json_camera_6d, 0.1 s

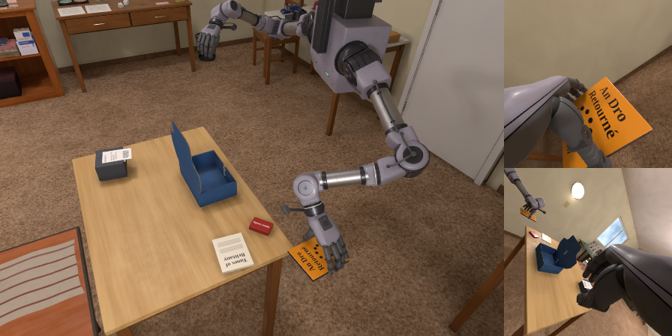R -193 -520 1553, -22 94 25, -15 23 -96, 30, tips 15 24 125, 22 69 126, 5 69 125, -13 70 121, -33 70 109. L 206 268 1043, 2 81 58, -51 -49 71, 96, tips 16 21 118, 27 -114 118, 5 -114 122, -17 -113 119, -41 -106 101. Base. Camera 1702, 2 -77 -64
{"right": {"position": [-0.193, -0.520, 1.553], "rotation": [0.964, 0.253, -0.086, -0.146, 0.226, -0.963], "gripper": 0.030, "thumb": [0.015, 0.024, 0.125], "index": [0.022, 0.069, 0.126], "middle": [0.005, 0.069, 0.125], "ring": [-0.013, 0.070, 0.121], "little": [-0.033, 0.070, 0.109]}, "left": {"position": [0.206, 0.268, 1.043], "rotation": [-0.860, 0.312, -0.403, -0.509, -0.491, 0.706], "gripper": 0.096, "thumb": [0.016, 0.021, 0.118], "index": [0.027, -0.114, 0.118], "middle": [0.005, -0.114, 0.122], "ring": [-0.017, -0.113, 0.119], "little": [-0.041, -0.106, 0.101]}, "base": [0.000, 0.000, 0.000]}

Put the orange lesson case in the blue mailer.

{"right": {"position": [-0.193, -0.519, 1.553], "rotation": [0.964, 0.253, -0.086, -0.146, 0.225, -0.963], "gripper": 0.030, "thumb": [0.015, 0.024, 0.125], "index": [0.023, 0.069, 0.126], "middle": [0.005, 0.069, 0.125], "ring": [-0.013, 0.069, 0.121], "little": [-0.033, 0.070, 0.109]}, "left": {"position": [0.187, 0.252, 1.056], "rotation": [-0.929, 0.225, -0.293, -0.369, -0.507, 0.779], "gripper": 0.096, "thumb": [0.014, -0.001, 0.124], "index": [0.028, -0.106, 0.121], "middle": [0.005, -0.102, 0.124], "ring": [-0.017, -0.101, 0.123], "little": [-0.040, -0.106, 0.101]}, "base": [0.000, 0.000, 0.000]}
